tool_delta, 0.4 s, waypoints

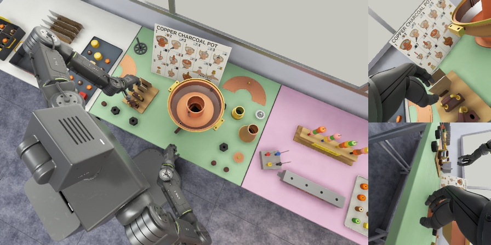R -46 1177 158, 57 74 35, -49 -3 87, 28, tips 13 19 105, 20 60 106, 5 60 106, -8 34 55, -18 33 50. L -262 1079 489, 0 100 1, -55 1 -83, 25, tips 12 -21 104, 20 -58 105, 5 -58 105, -9 -34 56, -18 -33 50. Base. Camera 1228, 0 96 26, 100 0 0

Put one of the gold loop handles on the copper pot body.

R500500500500500500501t500500500i500501500m500500500r500500500l500500500 L496512568499499498499t500500500i500500500m500500500r500500500l500500499 B500500500
